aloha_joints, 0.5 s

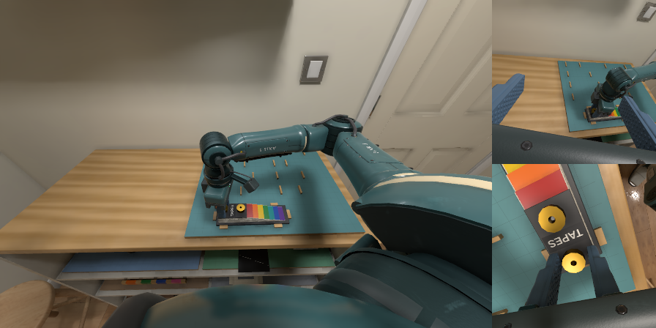R joints 79 42 -84 119 -99 92 -154, 381 -134 58, 1 0 -100, -77 63 0, 31. L joints 77 47 -13 136 -88 91 38, 344 134 422, 63 -66 -41, -72 -70 3, 110. Torso joints 378. Base. Head -31 40. Camera 102 -44 466, 66 -39 -64, -51 -86 0
[1.336, 0.824, -0.222, 2.376, -1.541, 1.587, 0.662, 1.00, 1.372, 0.729, -1.472, 2.073, -1.723, 1.610, -2.692, 0.29, 0.378, 0.000, 0.000, 0.000, -0.537, 0.698]

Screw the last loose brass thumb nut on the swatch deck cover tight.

[1.336, 0.824, -0.222, 2.376, -1.541, 1.587, 0.662, 1.00, 1.374, 0.729, -1.472, 2.073, -1.721, 1.613, -2.696, 0.09, 0.378, 0.000, 0.000, 0.000, -0.534, 0.699]
